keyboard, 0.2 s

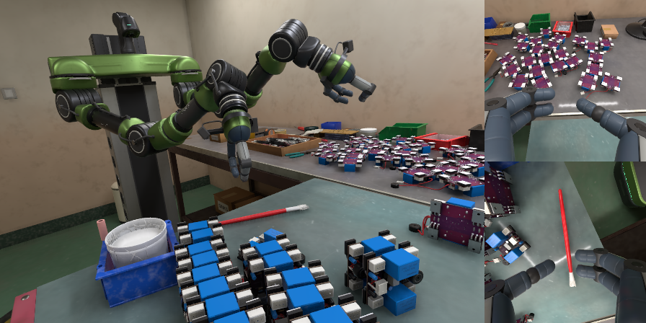R -17 188 563, 1 100 -5, -19 5 98, 26, tips 0 -22 129, 12 21 130, -12 21 130. L 293 47 701, 62 65 43, 50 10 -86, 28, tips 0 23 130, 12 -21 131, -12 -22 131. Camera 290, -2 25 97, 100 10 0

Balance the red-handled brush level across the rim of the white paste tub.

R> d18 f30 w5 q1 L> d5 r3 w5 q1
